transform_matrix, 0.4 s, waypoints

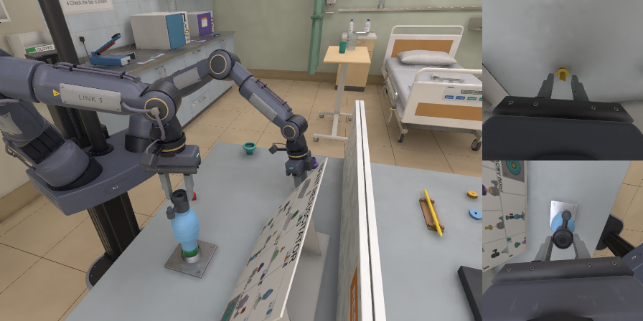R 541 -87 226, 1 0 -100, -86 -52 0, 40. L 665 334 33, 21 1 -98, -6 100 0, 35. Base. Camera 967 -387 625, -53 66 -53, 80 60 -3
right matrix: 0.516 -0.857 0.006 0.541 -0.857 -0.516 -0.002 -0.087 0.005 -0.004 -1.000 0.226; gripper: 0.040
left matrix: -0.976 -0.056 0.210 0.665 -0.054 0.998 0.011 0.334 -0.210 0.000 -0.978 0.033; gripper: 0.035
base: 0.000 0.000 0.000

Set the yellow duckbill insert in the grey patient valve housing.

right matrix: 0.515 -0.857 -0.002 0.541 -0.857 -0.515 -0.007 -0.087 0.005 0.005 -1.000 0.226; gripper: 0.053
left matrix: -0.976 -0.054 0.211 0.664 -0.053 0.999 0.011 0.334 -0.212 0.000 -0.977 0.022
